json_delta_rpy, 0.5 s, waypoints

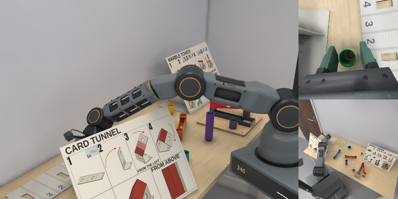R 637 -340 73, 59 28 -76, 42 -91 0, 50. Base. Camera 1011 681 765, -50 -78 -38, -84 54 0

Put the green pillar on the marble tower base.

{"arm": {"position": {"x": -0.2, "y": 0.4, "z": -0.6}, "rotation": {"roll": 0.0, "pitch": -0.1, "yaw": 0.0}, "grip": 0.11}}
